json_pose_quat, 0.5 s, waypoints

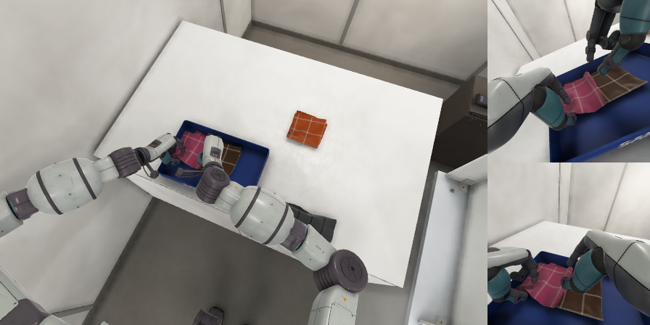R 701 355 920, 12 49 -86, 98 9 19, 17, tips 21 32 153, 23 84 155, 9 54 93. L 659 461 849, 14 -20 -97, -99 -7 -13, 13, tips 21 -34 153, 23 -81 155, 9 -55 93. Base. Camera 419 6 1847, 30 20 -93, 45 -89 -4
{"right": {"position": [0.701, 0.355, 0.920], "rotation": [0.119, -0.631, -0.730, -0.234], "gripper": 0.017, "thumb": [0.021, 0.032, 0.153], "index": [0.023, 0.084, 0.155], "middle": [0.009, 0.054, 0.093]}, "left": {"position": [0.659, 0.461, 0.849], "rotation": [0.027, 0.722, -0.681, 0.121], "gripper": 0.013, "thumb": [0.021, -0.034, 0.153], "index": [0.023, -0.081, 0.155], "middle": [0.009, -0.055, 0.093]}, "base": [0.000, 0.000, 0.000]}

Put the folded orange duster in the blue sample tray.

{"right": {"position": [0.703, 0.353, 0.922], "rotation": [0.119, -0.633, -0.729, -0.230], "index": [0.022, 0.085, 0.155]}, "left": {"position": [0.660, 0.457, 0.890], "rotation": [0.054, 0.721, -0.681, 0.116], "index": [0.023, -0.082, 0.155]}}
